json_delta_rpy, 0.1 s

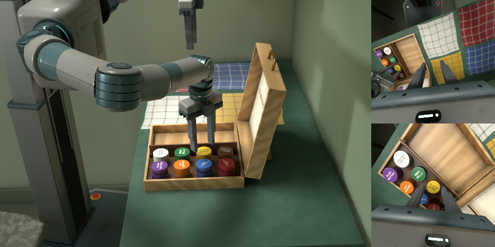R 538 -189 893, 0 0 -100, 67 75 0, 55. L 448 90 1108, 0 -1 -100, -5 100 -1, 47. Base. Camera 829 -1424 1751, -23 82 -52, 97 23 -5

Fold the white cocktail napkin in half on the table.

{"right": {"position": {"x": -1.3, "y": 0.5, "z": 3.1}}}
